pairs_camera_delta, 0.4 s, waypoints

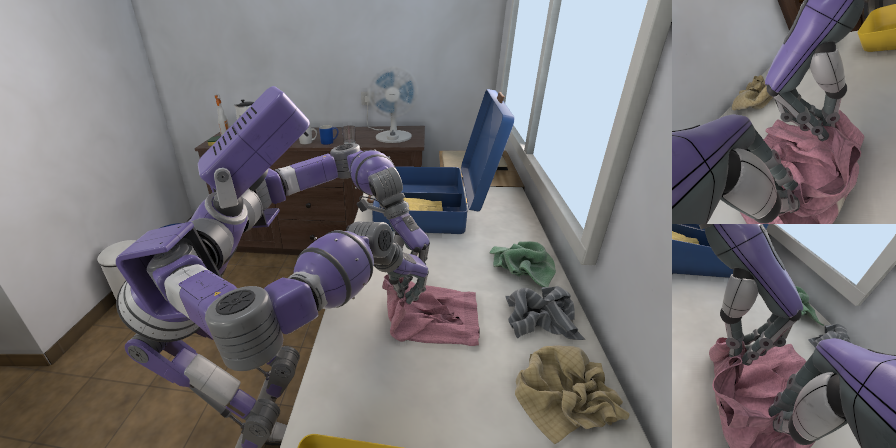R 155 157 897, 0 82 58, 93 -21 31, 0, tips 13 42 123, 22 50 126, 4 55 123, -12 47 122. L 175 115 972, -4 90 44, -68 -34 65, 0, tips 15 -37 125, 21 -52 126, 5 -52 124, -13 -47 122. Base. Camera 690, -7 -87 -49

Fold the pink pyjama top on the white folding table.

R: position x=+20 y=-4 z=-7 rotation rx=-0.2 ry=-1.1 rz=-0.1 thumb thumb_x=+7 thumb_y=+33 thumb_z=-18 index index_x=-4 index_y=-24 index_z=-12 middle middle_x=+0 middle_y=-6 middle_z=-2 ring ring_x=-1 ring_y=+0 ring_z=+0 | L: position x=+21 y=-4 z=-8 rotation rx=+1.0 ry=+0.7 rz=+0.7 thumb thumb_x=+5 thumb_y=-38 thumb_z=-20 index index_x=-3 index_y=+25 index_z=-12 middle middle_x=+0 middle_y=+7 middle_z=-4 ring ring_x=+0 ring_y=+0 ring_z=+0
